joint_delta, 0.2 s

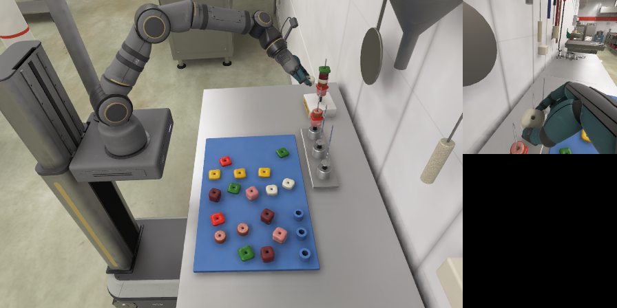R joints -31 35 -15 74 130 -59 -32, 644 71 250, 68 0 -73, -1 -100 0, 18, tips 13 18 104, 13 60 105, 5 37 56. Torso joints 577. Base. Camera 463 -767 794, -6 70 -71, 100 1 -7

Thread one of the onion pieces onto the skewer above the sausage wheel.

R512523504466507498487485t500505499i500496499m500500500 B500500500
